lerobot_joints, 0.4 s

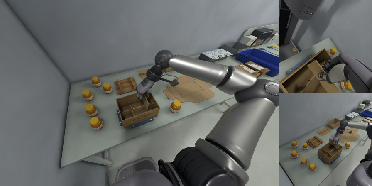R joints 134 65 59 114 -44 -74 -56, 383 -138 982, 1 -9 -100, -14 99 -9, 0, tips 12 32 105, 17 45 104, 4 44 103, -8 34 56. Torso joints 686. Base. Camera 124 -26 1355, 62 -20 -76, -31 -95 0
{"j1.pos": 134.0, "j2.pos": 65.0, "j3.pos": 59.3, "j4.pos": 114.4, "j5.pos": -44.0, "j6.pos": -73.5, "j7.pos": -56.5, "grip.pos": 0, "thumb_x.pos": 12.3, "thumb_y.pos": 32.3, "thumb_z.pos": 104.6, "index_x.pos": 17.2, "index_y.pos": 44.9, "index_z.pos": 104.3, "middle_x.pos": 4.3, "middle_y.pos": 43.6, "middle_z.pos": 102.7, "ring_x.pos": -8.3, "ring_y.pos": 33.9, "ring_z.pos": 55.5, "t1.pos": 686.1, "forward.pos": 0.0, "left.pos": 0.0, "turn_left.pos": 0.0}

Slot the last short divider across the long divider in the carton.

{"j1.pos": 128.4, "j2.pos": 64.4, "j3.pos": 56.6, "j4.pos": 115.7, "j5.pos": -48.0, "j6.pos": -69.0, "j7.pos": -57.6, "grip.pos": 1, "thumb_x.pos": 11.9, "thumb_y.pos": 38.0, "thumb_z.pos": 102.8, "index_x.pos": 17.0, "index_y.pos": 41.1, "index_z.pos": 102.8, "middle_x.pos": 4.3, "middle_y.pos": 40.4, "middle_z.pos": 100.9, "ring_x.pos": -8.6, "ring_y.pos": 34.0, "ring_z.pos": 55.1, "t1.pos": 685.6, "forward.pos": 0.0, "left.pos": 0.0, "turn_left.pos": 0.0}
